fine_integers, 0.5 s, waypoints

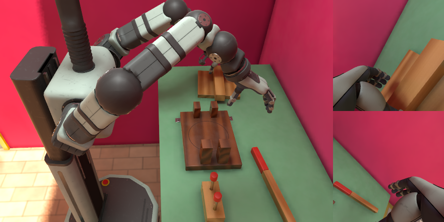R 544 -139 383, 0 0 -100, 100 0 0, 81, tips 13 -10 103, 18 89 104, 3 89 105, -11 90 102. L 538 405 88, 0 14 -99, -100 1 0, 72, tips 13 3 105, 18 -82 105, 3 -82 105, -10 -82 102. Base. Camera 365 -706 892, -5 72 -70, 100 7 -1
54387,-13877,38282,-22201,-22208,24,8060,1253,-1026,10332,1775,8897,10428,330,8946,10526,-1055,8988,10218,53807,40490,8800,-21346,21619,1500,7223,1275,311,10472,1765,-8168,10500,347,-8177,10525,-1044,-8250,10213,0,0,0

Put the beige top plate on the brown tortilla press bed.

54445,-13819,38278,-22208,-22208,14,8060,1252,-1025,10332,1776,8897,10428,330,8946,10527,-1056,8988,10219,53803,40437,7997,-21467,21573,1544,6471,1275,-89,10472,1765,-7568,10500,347,-7677,10525,-1044,-7750,10213,-2,-19,-2
